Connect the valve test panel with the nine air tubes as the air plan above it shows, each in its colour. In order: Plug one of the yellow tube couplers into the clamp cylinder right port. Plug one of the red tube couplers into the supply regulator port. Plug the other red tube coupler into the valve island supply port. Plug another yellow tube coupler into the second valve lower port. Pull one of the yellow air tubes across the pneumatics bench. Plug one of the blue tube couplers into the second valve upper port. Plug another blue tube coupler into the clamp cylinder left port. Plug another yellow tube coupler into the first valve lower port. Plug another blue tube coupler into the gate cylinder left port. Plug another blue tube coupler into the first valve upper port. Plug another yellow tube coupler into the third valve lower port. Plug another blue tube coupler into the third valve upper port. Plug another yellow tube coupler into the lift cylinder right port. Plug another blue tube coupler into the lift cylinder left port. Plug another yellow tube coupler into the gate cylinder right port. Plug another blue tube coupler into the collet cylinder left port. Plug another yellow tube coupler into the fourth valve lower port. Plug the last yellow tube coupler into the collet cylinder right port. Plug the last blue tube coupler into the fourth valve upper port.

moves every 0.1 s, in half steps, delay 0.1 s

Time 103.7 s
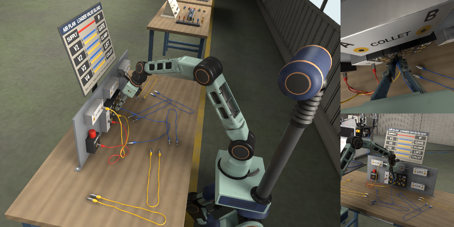C536 R453707537454588509519500598013e549615480

hold
R485498503
R493502501
R500502500e506492492
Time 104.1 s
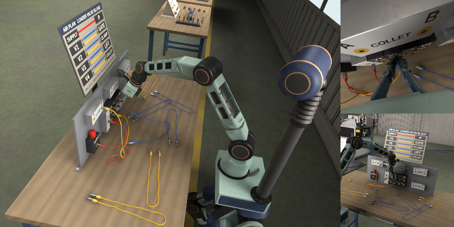C536 R453707538453588510519499598013e549614480

R504502500
hold
hold
R503500499500500500514
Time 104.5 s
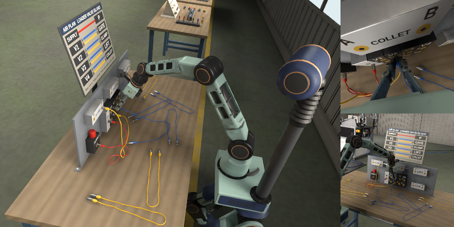C536 R453707537451587510519499598013e550613479

hold
hold
hold
R504498500
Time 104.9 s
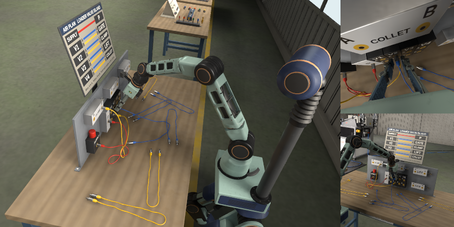C536 R454707537451587510519499598027e551613479

R520480497
R540458494
R559440486500498500500
R573438478498494499506
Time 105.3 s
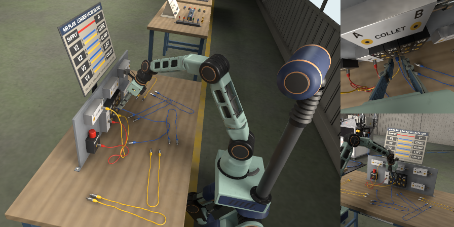C536 R459701536451587511519499598027e555610477

R584452461498486499500
R587474444498480499500
R569510426501476498500
R545542411501476498500
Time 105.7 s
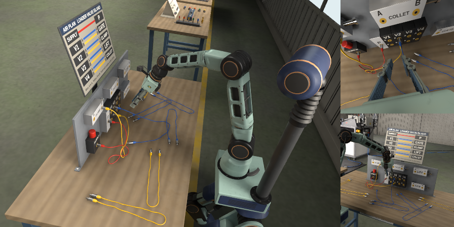C536 R477692527450586505508499600033e573601471

R520566407498476499500
R507576415498476499500
R502584433498478499500
R500590450498480499500
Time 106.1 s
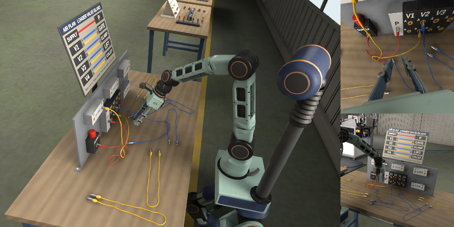C536 R481707508450586496490499600033e579599468

R498582474500486500500
R499564493500494500500
R501538498
hold
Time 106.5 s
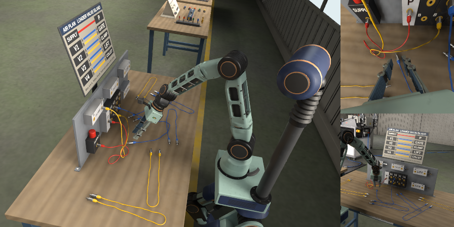C536 R481723503451587492482499598033e570602473

hold
hold
R510516503500494500488
R518532505500488500500
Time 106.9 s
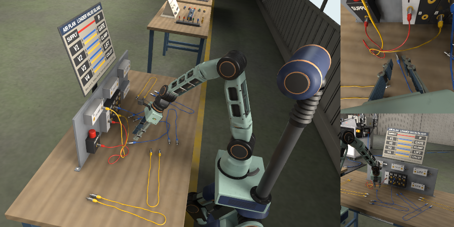C536 R481724503451587492481499598033e570603473

R512538504500490500500
R498536499500494500500
R496532498
R498524499
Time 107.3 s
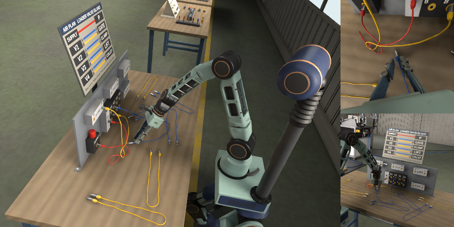C536 R483732503452587488475499597021e566605478

R492512498
R480506494
R476504494
R484504496
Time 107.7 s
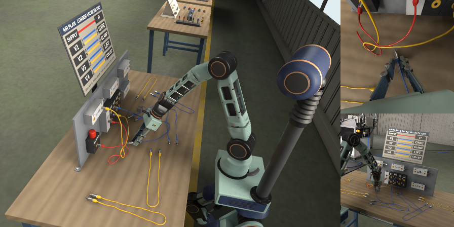C536 R480734503452587488475499597021e563607480

R490506497
hold
hold
R496504498499500502479
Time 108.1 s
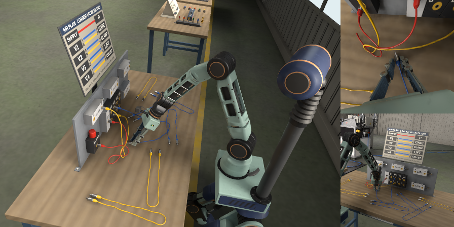C536 R479734502452587488475499597021e562607480

hold
R498504499500500500500
hold
hold
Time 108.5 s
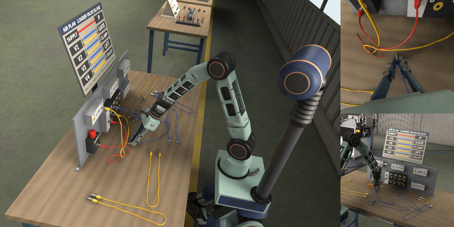C536 R479735502452587488475500597013e562607480

hold
hold
hold
R518478505
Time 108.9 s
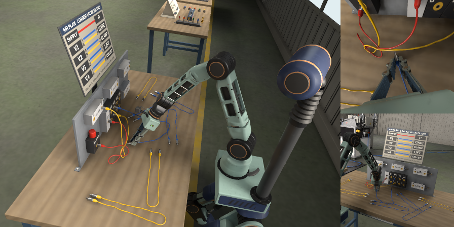C536 R479735502451587488475500597013e562607480

R536446508500502500500
R546414502500508500500
R543398491501514498500
R530386473499516497500
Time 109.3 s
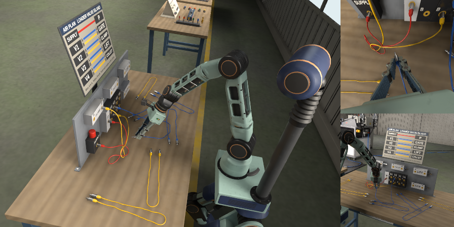C536 R486721503450586490479499598013e571602474

R514382457499516497500
R499386447499516497500
R489386440499516497500
R484388437501516498500
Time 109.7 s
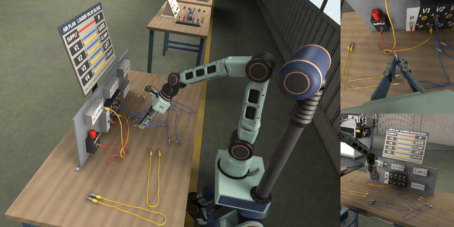C536 R488696493450587496491499600013e593597463

R478392436500516500500
R462402432498516499500
R440422434498516499500
R409458445500516500500
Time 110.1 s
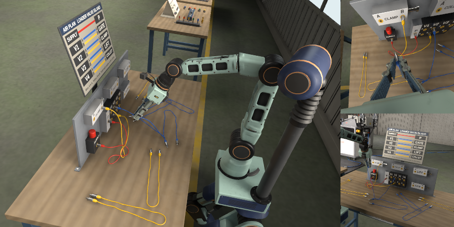C536 R482673479451587502503499600013e601596458

R390498459500514500500
R393526479499512502500
R408538494499508502500
R432534504
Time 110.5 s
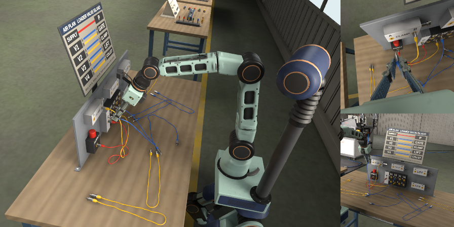C536 R460674471453588507514499599013e582598461

R449528507
R474516506
R494506503501500503500
hold
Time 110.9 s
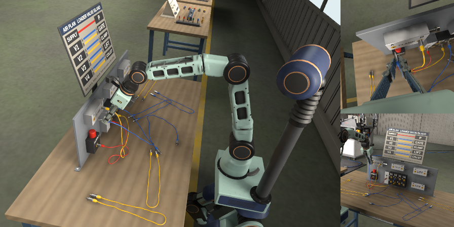C536 R451679472452588507514499599013e571601463

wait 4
R502500501
hold
hold
hold
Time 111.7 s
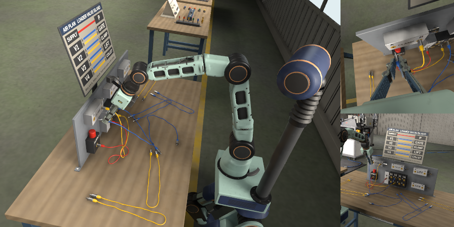C536 R451679473452587508514499599013e572601463

R489500499500504500500
R479500498500508500500
R479500498
R484500500
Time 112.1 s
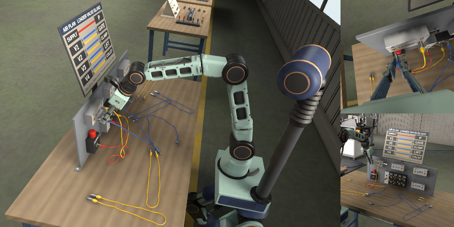C536 R448679472452587509518499598013e569602463

R487498502499500502500
R490500502
R491500500
R493498501
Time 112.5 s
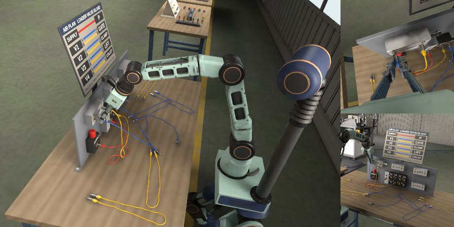C536 R446679473452587509518500598013e567602463

R493498501
hold
hold
R488500501
R478498502
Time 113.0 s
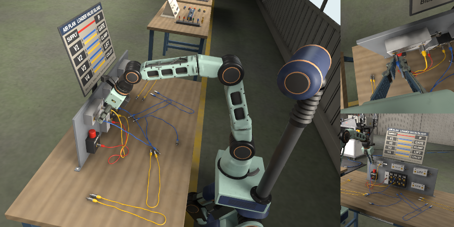C536 R446679473453588509518500598013e566603463

R476498503
R473498504
R473498504
R473496504
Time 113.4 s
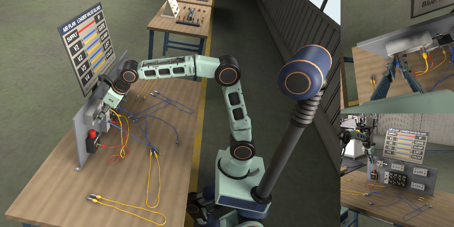C536 R443678473454588509518500598013e562604464

hold
hold
hold
R486500501
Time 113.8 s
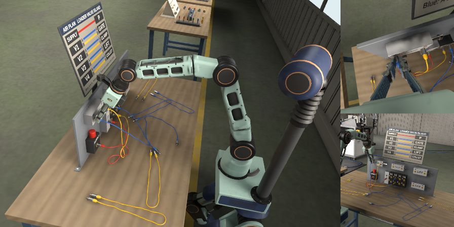C536 R443678473455589509518500598013e561605464

R493502501
R500502500
R503502499
R504502500
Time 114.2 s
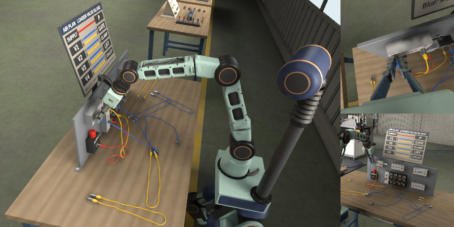C536 R443678473452587509518500598013e563604463

hold
hold
R503500499499500497514
hold
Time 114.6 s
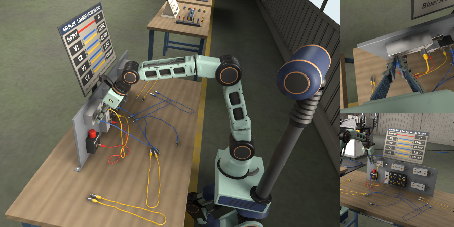C536 R443679473451587509518500598013e564603463

hold
hold
hold
hold
R513488498
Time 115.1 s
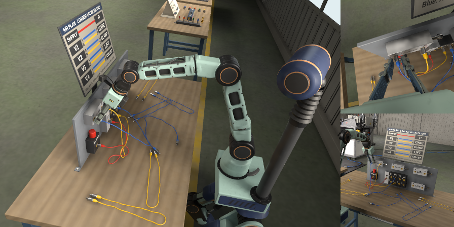C536 R443679473452587509518500598027e564604463

R532466495
R552448492502504501500
R567440493500512500500
R579446497500522500507
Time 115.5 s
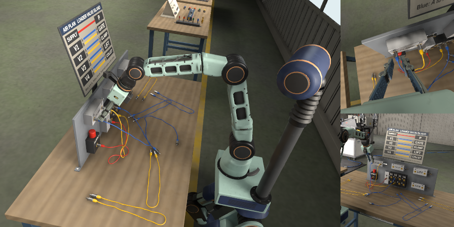C536 R450672472452587510519500598027e571601462

R588462504500536500500
R593498509500548500500
R596540515501556498500
R590574519501558498500
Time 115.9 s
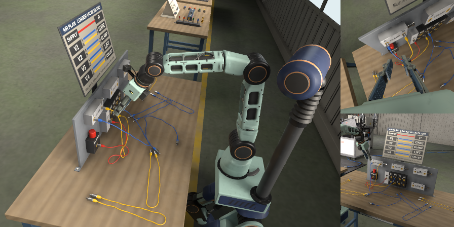C536 R468665472455587521542500591034e588597459

R576592520500558500500
R569604519501560498500
R566606517501560498500
R561608517500560500500
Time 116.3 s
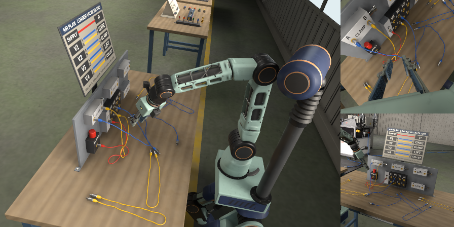C536 R486683476468587538577500564034e592597458

R555608516500558500500
R548606512498556499500
R534594509500548500500
R522586505500538500500
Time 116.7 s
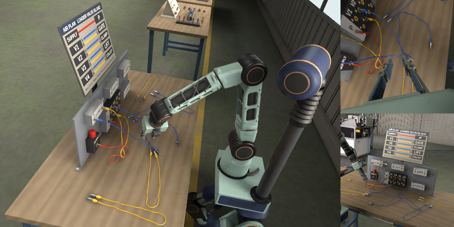C536 R498707480487587548597500526034e580598458

R509576500500522500500
R503554499500512500500
R502522501
R502504501
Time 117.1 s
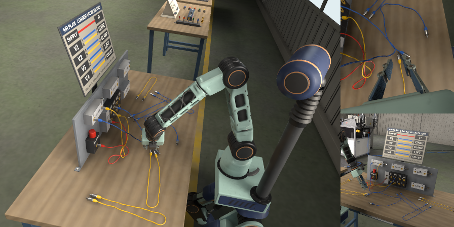C536 R501723480497586551600500506034e567602457

hold
hold
hold
R500504479498504499487
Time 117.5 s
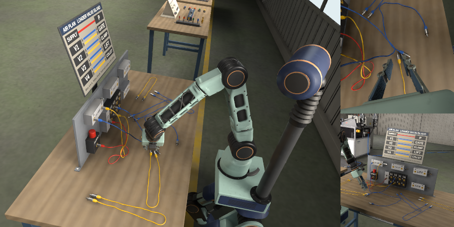C536 R501723480497586550600500506034e566602457

R498512461498508499500
R499526472498508499500
R500536496498506499500
R500536504500506500500
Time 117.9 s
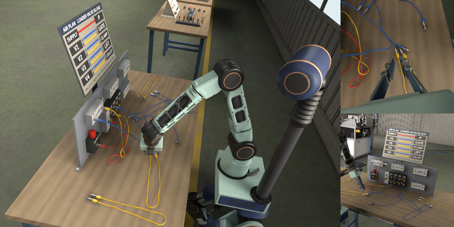C536 R501727475500587549600499501021e563604455

R502530501
R500522500
R501518503
R501510512
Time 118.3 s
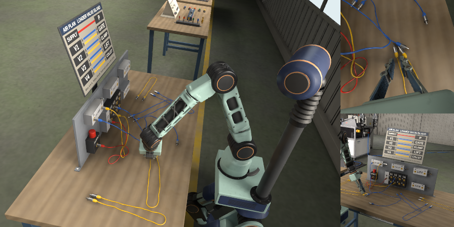C536 R501733476501587550600499499021e558607455

R500504521
R500502525
R501502523
R503502520
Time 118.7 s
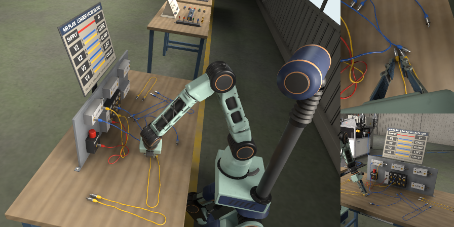C536 R501734480501587550600499499021e557607456

R502504517
R501504512
hold
hold
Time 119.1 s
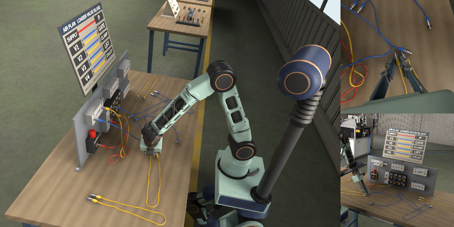C536 R501734482501587549600500499021e557607457

R501504503500500500490
R501504503500500500490
R501504503500500500490
R500504500501500498486
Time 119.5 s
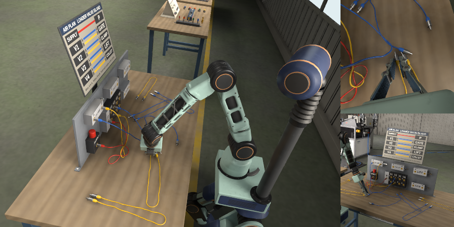C536 R502735483501587549600500499013e558606457

hold
hold
hold
hold
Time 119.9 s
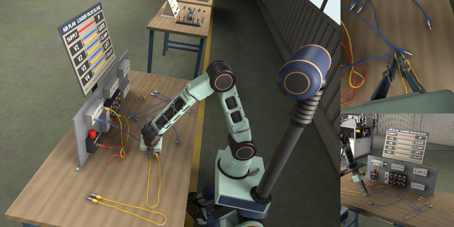C536 R501735483501587550600499499012e557607457

R500474487498496499500
R501444478498490499500
R500424487500476500500
R500422509500460500500
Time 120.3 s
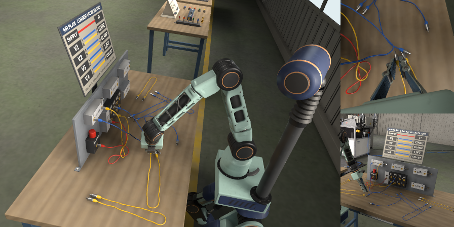C536 R502727480498587549600499505012e562604457

R501430546500448500500
R502438581500442500500
R497456598501442498500
R488468598501442498500
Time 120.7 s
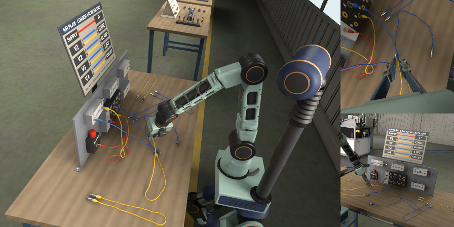C536 R502712492479587544590500543012e584598459

R474480586501446498500
R461488570500452500500
R450496559502454501500
R439502554502452501500
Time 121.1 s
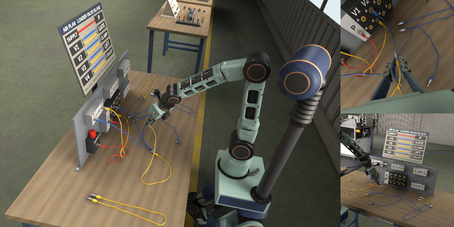C536 R495708509464588532567500574012e589597462

R429508548502452501500e447514549
R419514541502450501500
R414520538500446500500
R413526526500450500500
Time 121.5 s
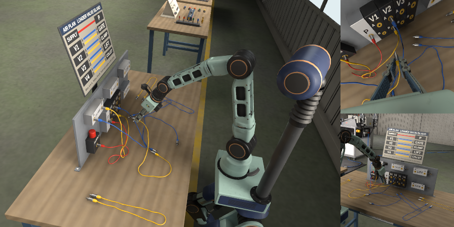C536 R479710520455588519537499593012e578600472

R422534519501464503500
R433534512501478503500
R444530507
R462522503
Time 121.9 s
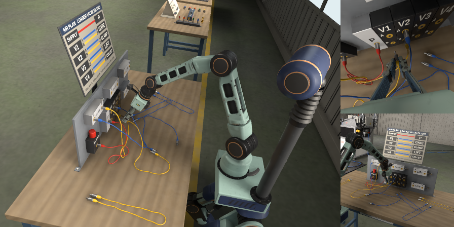C536 R463717525452587508515500599012e566608487

R483512498
hold
hold
hold
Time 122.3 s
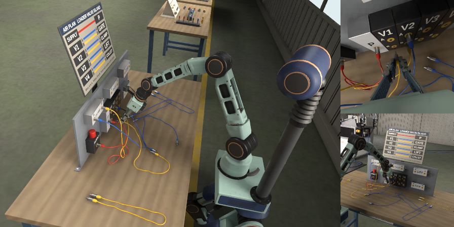C536 R460719525452587508515499599012e561611489

hold
hold
R498498499
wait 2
R500500500500498500500
hold
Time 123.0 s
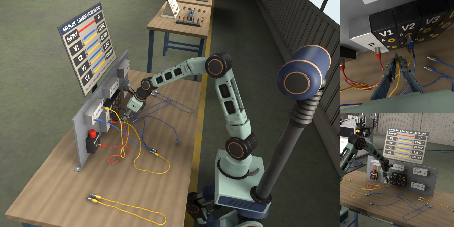C536 R460719524452587508515499599012e561610489

R497500501
R492500502500502500500
R484502505499504502500
R482502504
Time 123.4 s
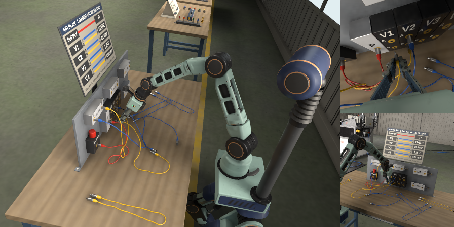C536 R459719525452587508514499599012e561611490

R485502503
R489500503
R492500502
R492498502
